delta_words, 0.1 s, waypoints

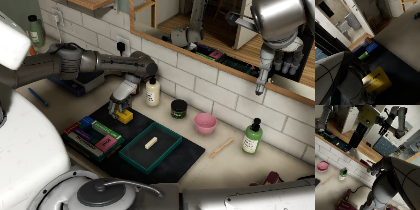R 271 444 627, 0 100 0, 68 0 73, 104, tips 9 -10 133, 25 112 135, 7 113 135, -11 113 131. L -148 915 1034, -1 100 0, 67 0 74, 44, tips 13 -18 134, 25 -79 135, 7 -79 135, -11 -44 68. Base. Camera 963, 1 65 76, 100 -1 0

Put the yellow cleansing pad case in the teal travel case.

R right 0 tipaway 0 L left 2 up 27 near 2 tipaway 0 close 15t501485498i499506499m499508498r500500497 B501499500
